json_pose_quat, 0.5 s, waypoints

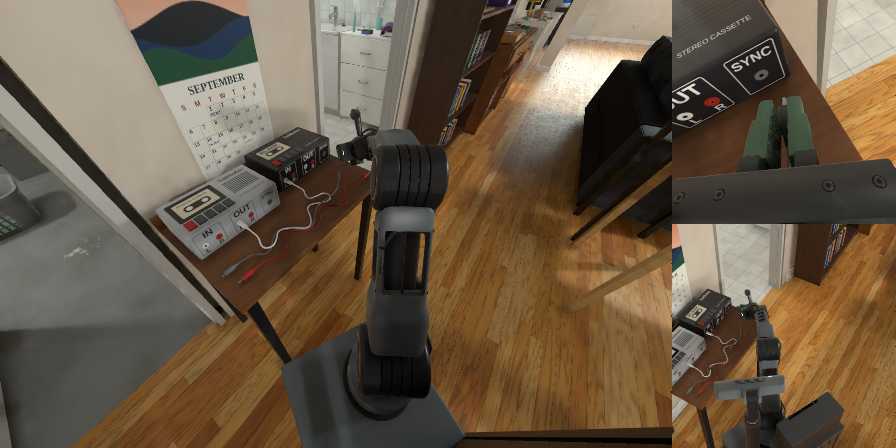R 655 -215 75, 86 11 -50, 11 -99 -3, 10. Base. Camera 11 131 489, 61 -30 -73, -45 -89 0
{"arm": {"position": [0.655, -0.215, 0.075], "rotation": [0.042, -0.864, -0.042, -0.500], "gripper": 0.010}, "base": [0.000, 0.000, 0.000]}

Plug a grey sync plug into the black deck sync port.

{"arm": {"position": [0.674, -0.209, 0.064], "rotation": [0.107, -0.855, -0.189, -0.471], "gripper": 0.000}, "base": [0.000, 0.000, 0.001]}
